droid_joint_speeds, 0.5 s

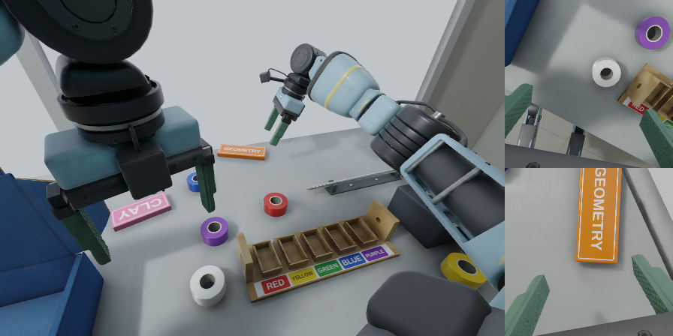R joints 119 45 -59 44 89 -95 -61, 675 -449 881, 19 36 -91, 87 -50 -1, 85. L joints 148 2 -84 88 113 -97 89, 427 -69 987, 0 0 -100, 0 -100 0, 110. Torso joints 276. Base. Head -36 36. Camera 224 -52 1192, 65 -48 -59, -59 -81 0

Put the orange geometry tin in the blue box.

[-0.04, -0.17, 0.01, 0.02, -0.15, 0.29, 0.58, 0.23, 0.00, 0.00, 0.00, 0.00, 0.00, 0.00, 0.00, 0.00, 0.000, 0.000, 0.000, 0.000, 0.00, 0.00]
